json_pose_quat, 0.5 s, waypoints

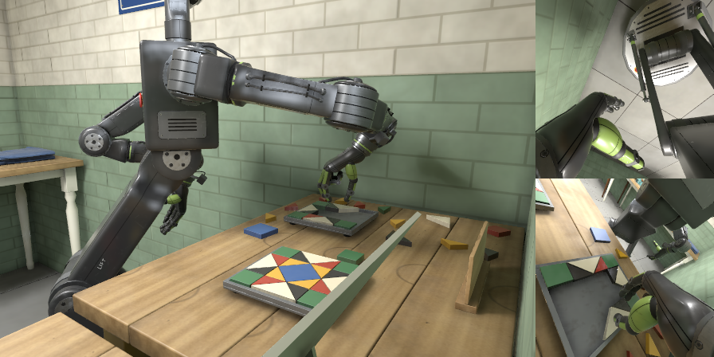R 418 -116 874, 0 0 -100, -95 32 0, 31, tips 15 24 124, 24 70 126, 7 70 125, -10 40 66, -21 40 59. L -62 193 755, -86 -22 -46, -39 -32 87, 96, tips 15 12 123, 21 -106 124, 4 -106 125, -13 -107 122, -28 -104 102. Base. Camera -24 -1025 1135, 25 94 -21, 97 -26 0
{"right": {"position": [0.418, -0.116, 0.874], "rotation": [0.000, 0.582, -0.813, 0.000], "gripper": 0.031, "thumb": [0.015, 0.024, 0.124], "index": [0.024, 0.070, 0.126], "middle": [0.007, 0.070, 0.125], "ring": [-0.010, 0.040, 0.066], "little": [-0.021, 0.040, 0.059]}, "left": {"position": [-0.062, 0.193, 0.755], "rotation": [0.372, 0.727, -0.450, -0.361], "gripper": 0.096, "thumb": [0.015, 0.012, 0.123], "index": [0.021, -0.106, 0.124], "middle": [0.004, -0.106, 0.125], "ring": [-0.013, -0.107, 0.122], "little": [-0.028, -0.104, 0.102]}, "base": [0.000, 0.000, 0.000]}

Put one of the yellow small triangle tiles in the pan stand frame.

{"right": {"position": [0.519, -0.205, 0.866], "rotation": [-0.001, 0.317, -0.948, 0.001], "gripper": 0.032, "thumb": [0.015, 0.023, 0.124], "index": [0.023, 0.071, 0.126], "little": [-0.022, 0.039, 0.059]}}
